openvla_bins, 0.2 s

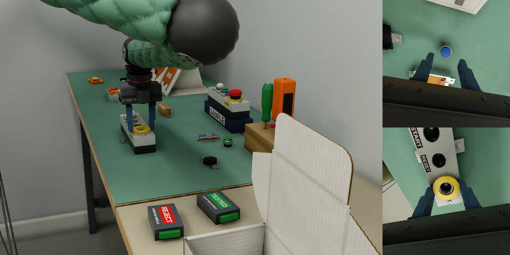R -139 -4 1288, 0 94 34, 95 -10 31, 49. L -189 -187 1776, 0 94 34, 33 32 -89, 48. Base. Camera 498, 0 -94 -34

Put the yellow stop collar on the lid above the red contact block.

128 129 127 128 128 128 90 128 128 128 128 128 128 110 128 128 128
